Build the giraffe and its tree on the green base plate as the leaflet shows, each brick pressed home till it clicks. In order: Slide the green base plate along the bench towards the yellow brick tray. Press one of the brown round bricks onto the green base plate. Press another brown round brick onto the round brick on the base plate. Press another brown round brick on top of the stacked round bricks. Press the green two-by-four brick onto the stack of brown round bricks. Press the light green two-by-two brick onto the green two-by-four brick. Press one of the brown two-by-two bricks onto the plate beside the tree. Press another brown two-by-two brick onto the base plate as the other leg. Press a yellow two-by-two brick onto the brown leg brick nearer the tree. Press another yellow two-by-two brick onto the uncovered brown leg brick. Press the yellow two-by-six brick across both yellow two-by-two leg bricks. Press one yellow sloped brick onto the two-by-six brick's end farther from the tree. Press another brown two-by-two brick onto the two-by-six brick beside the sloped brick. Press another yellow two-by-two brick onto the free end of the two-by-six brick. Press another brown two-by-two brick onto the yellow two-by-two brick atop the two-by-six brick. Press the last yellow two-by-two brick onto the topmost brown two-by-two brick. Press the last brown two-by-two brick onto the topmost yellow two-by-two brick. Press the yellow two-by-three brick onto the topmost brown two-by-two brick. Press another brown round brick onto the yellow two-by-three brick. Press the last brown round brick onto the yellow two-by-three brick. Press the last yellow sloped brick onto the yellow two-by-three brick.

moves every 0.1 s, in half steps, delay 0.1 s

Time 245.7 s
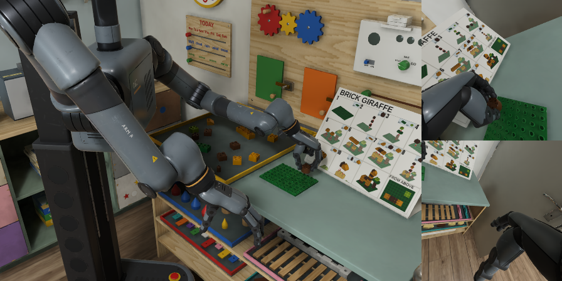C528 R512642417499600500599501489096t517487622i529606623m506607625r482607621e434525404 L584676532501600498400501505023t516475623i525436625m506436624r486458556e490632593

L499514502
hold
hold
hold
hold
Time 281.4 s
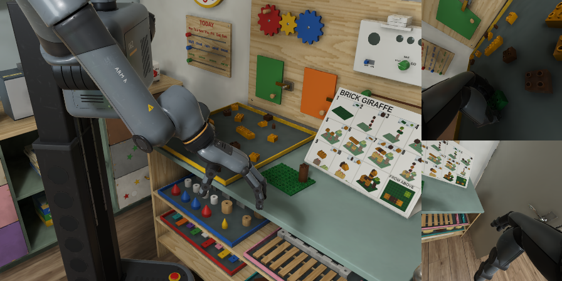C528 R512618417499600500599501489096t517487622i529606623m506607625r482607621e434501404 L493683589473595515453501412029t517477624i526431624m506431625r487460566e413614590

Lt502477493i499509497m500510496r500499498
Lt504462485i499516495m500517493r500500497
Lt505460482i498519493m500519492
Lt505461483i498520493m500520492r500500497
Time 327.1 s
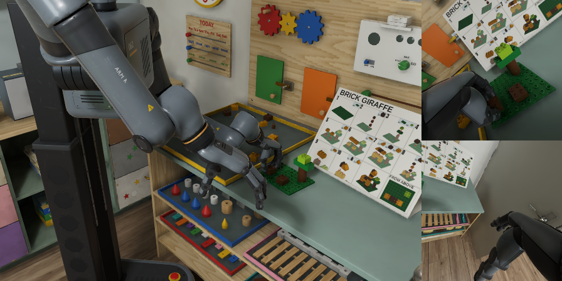C528 R512618417499600500599501489096t517487622i529606623m506607625r482607621e434501404 L554680542502600501420503441025t516475623i525433624m506433624r486458556e459627579

L500512500
L498516499
L497522501t507461483
L497528501
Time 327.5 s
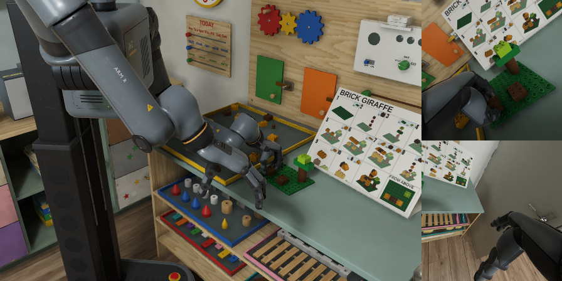C528 R512618417500600500599501489096t517487622i529606623m506607625r482607621e434501404 L554681542503600501420503441025t516474623i525433624m506433624r486458556e459627579

L496534499t505461483i498521493
L494538501
L494540501
L494536501
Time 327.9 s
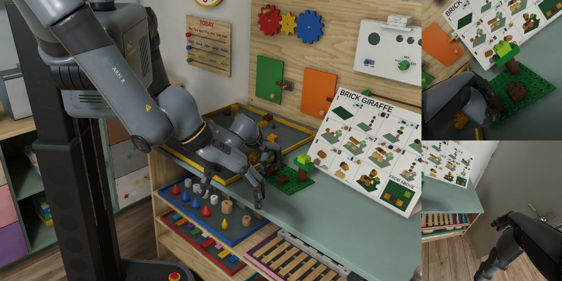C528 R511618417500600500599500489096t517487622i529606623m506607625r482607621e434501404 L554682542504600501420504441025t515475623i525434624m506433623r486458556e459627579

L494528501
L494520501
L497514501
L497508501
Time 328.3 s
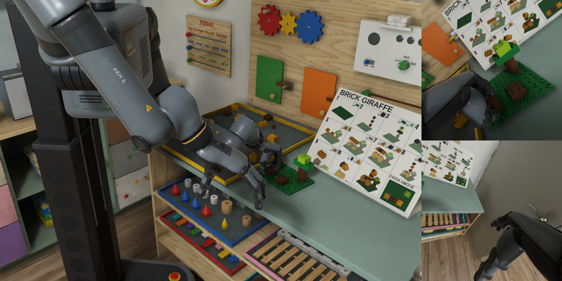C528 R512618417499600500599501489096t517487622i529606623m506607625r482607621e434501404 L554682542504600501420504441025t515475623i525434624m506433623r486458556e459628579

hold
L497508501
hold
hold
L496500499
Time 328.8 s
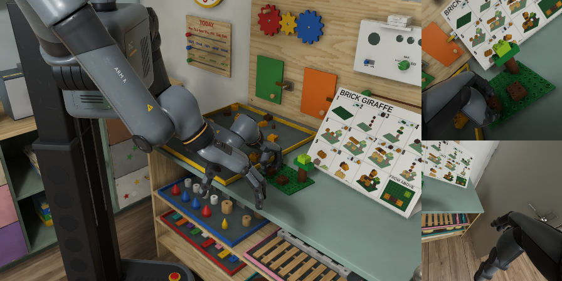C528 R512618417499600500599501489096t517487622i529606623m506607625r482607621e434501404 L554682542503600501420503441025t515475623i525434624m506433623r486458556e459628579

L496492499
L498490499
L500496500
L500504500
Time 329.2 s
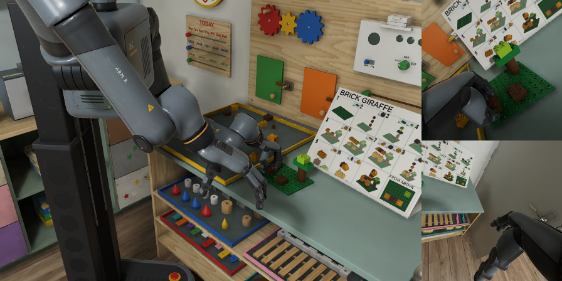C528 R512618417499600500599501489096t517487622i529606623m506607625r482607621e434501404 L553681542503600501420503441025t515475623i525434624m506433624r486458556e459628579

L500508500
L500512500
L500516500
L498520499
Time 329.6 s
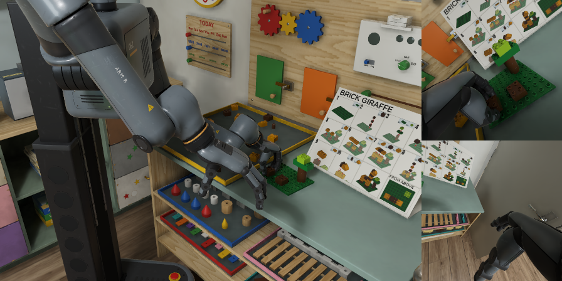C528 R512618417499600500599501489096t517487622i529606623m506607625r482607621e434501404 L553682542503600501420503441025t515475623i525434624m506433624r486458556e459628579

L497526501
L497532501e503498502
L496538502501500503500
L496540502
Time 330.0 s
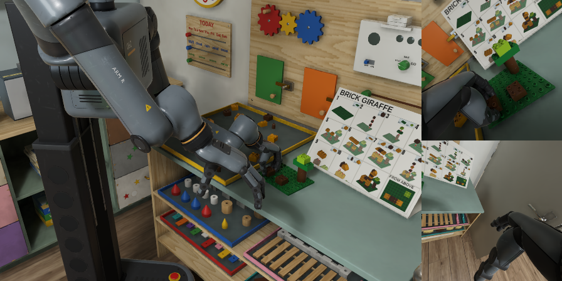C528 R511618417500600500599500489096t517487622i529606623m506607625r482607621e435501404 L553682541503600500420503441025t514475623i525434624m506433624r486458556e459627579

hold
L496532502
L496526502
L498518503
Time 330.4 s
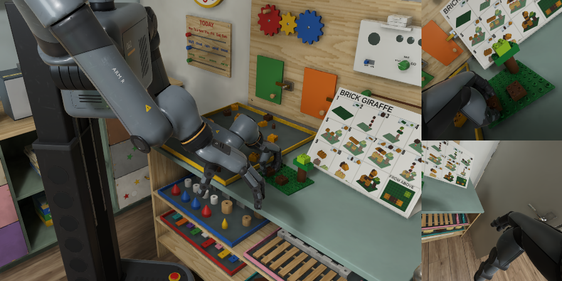C528 R512618417500600500599500489096t517487622i529606623m506607625r482607621e435501404 L553683541502600500420502441025t514475623i525433624m506433624r486458556e459627579

L499512502
hold
hold
L496504502t505470489i499516495m500515494
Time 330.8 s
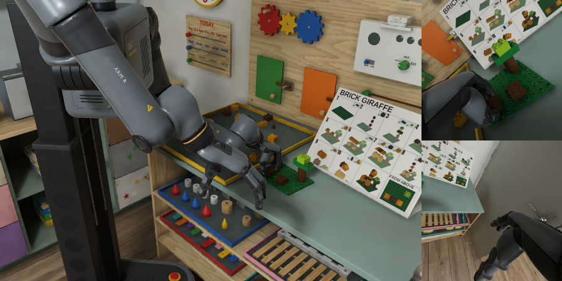C528 R512618417499600500599501489096t517487622i529606623m506607625r482607621e434501404 L553682541502600501420502441025t515475623i525433625m506433624r486458556e459627579

L495496504t501489498i500506499m500505499
Lt500501500i500499500m500499500
L499496502t500501500
Lt500501500i500498500m500498500
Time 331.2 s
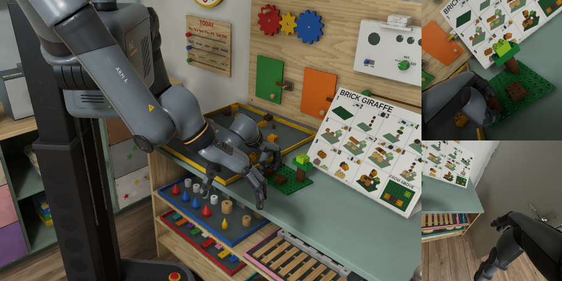C528 R512618417499600500599501489096t517487622i529606623m506607625r482607621e434501404 L553682542502600501420502441029t515477623i525432625m506431624r486458556e458627579

Lt500501500i500498500m500498500
L500496500499500502500t500505500i501494500m500494500r500501502
L500492500499500504500t501505500m500494500r500501505
Lt502503500m500496500r500502508
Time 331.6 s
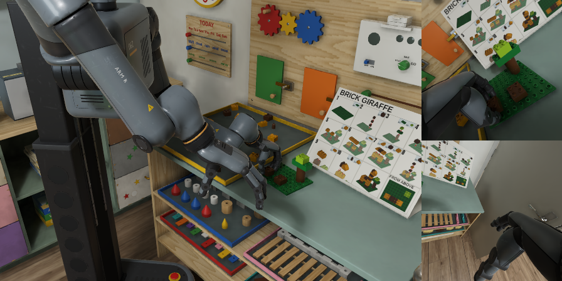C528 R512618417499600500599501489096t517487622i529606623m506607625r482607621e434501404 L553681542501600501420501441038t515481623i526427625m506426624r487458558e459627579

Lt502500500i500499500m500500501r500502506
L500500500r500501505
Lm500501500r500500503
Lt500499500
